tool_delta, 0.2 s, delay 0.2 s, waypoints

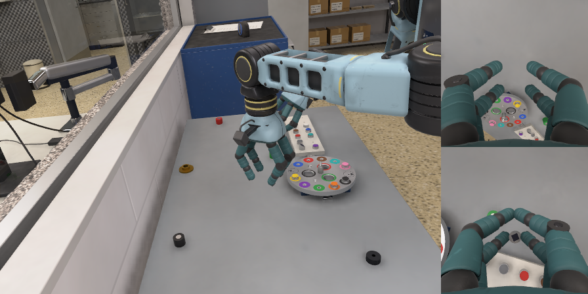R 117 454 969, -62 77 -17, -27 0 96, 0, tips 19 -7 130, 19 7 130, -19 16 131, -19 -14 131. L 47 387 613, 0 100 -1, -83 0 56, 30, tips 18 23 131, 19 -23 131, -19 -22 131, -19 23 131. Base. Camera 531, -5 46 89, 99 11 0

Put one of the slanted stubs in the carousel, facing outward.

R508478506516500481500t500501499i500498499m500495499r500505499 L500500500501500500499t500500500i500500500m500500500r500500500 B500500500
